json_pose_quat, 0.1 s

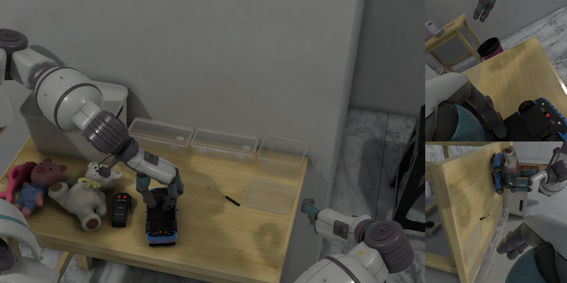R 905 -247 137, 63 59 -50, -69 73 0, 119, tips 21 -14 152, 29 128 154, 6 130 155. L 585 73 64, 1 0 -100, -87 49 -1, 14, tips 21 -40 153, 33 -74 154, 9 -76 154. Camera 67 -1087 1388, 38 65 -66, 86 -50 0
{"right": {"position": [0.905, -0.247, 0.137], "rotation": [0.463, -0.320, 0.806, 0.184], "gripper": 0.119, "thumb": [0.021, -0.014, 0.152], "index": [0.029, 0.128, 0.154], "middle": [0.006, 0.130, 0.155]}, "left": {"position": [0.585, 0.073, 0.064], "rotation": [0.004, -0.506, 0.862, -0.002], "gripper": 0.014, "thumb": [0.021, -0.040, 0.153], "index": [0.033, -0.074, 0.154], "middle": [0.009, -0.076, 0.154]}}

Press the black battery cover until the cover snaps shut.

{"right": {"thumb": [0.022, -0.014, 0.152], "index": [0.029, 0.129, 0.154], "middle": [0.005, 0.130, 0.155]}, "left": {"position": [0.583, 0.071, 0.058], "gripper": 0.015, "thumb": [0.022, -0.040, 0.153], "index": [0.034, -0.076, 0.154], "middle": [0.009, -0.075, 0.154]}}
